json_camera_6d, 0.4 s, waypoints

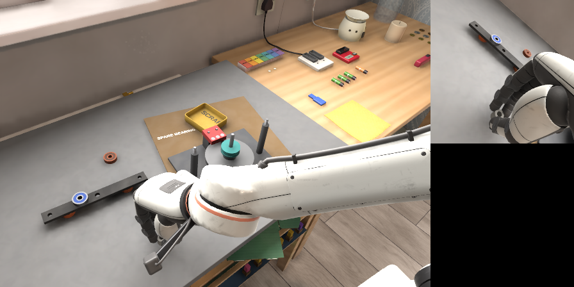R -107 187 653, -8 71 70, -67 -56 49, 7, tips 21 51 176, 34 80 178, 9 80 178, -15 61 79, -31 60 72. Base. Camera 641, 7 -71 -70
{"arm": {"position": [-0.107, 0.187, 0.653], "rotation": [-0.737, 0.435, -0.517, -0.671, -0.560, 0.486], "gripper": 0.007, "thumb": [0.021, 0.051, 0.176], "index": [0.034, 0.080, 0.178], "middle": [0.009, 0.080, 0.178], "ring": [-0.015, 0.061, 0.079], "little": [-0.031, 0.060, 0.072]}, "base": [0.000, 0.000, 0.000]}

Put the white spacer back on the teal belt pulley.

{"arm": {"position": [-0.066, 0.107, 0.656], "rotation": [-0.737, 0.434, -0.517, -0.671, -0.559, 0.487], "gripper": 0.000, "thumb": [0.022, 0.063, 0.173], "index": [0.032, 0.074, 0.176], "middle": [0.008, 0.074, 0.176], "ring": [-0.015, 0.061, 0.079], "little": [-0.030, 0.059, 0.073]}, "base": [0.000, 0.000, 0.000]}
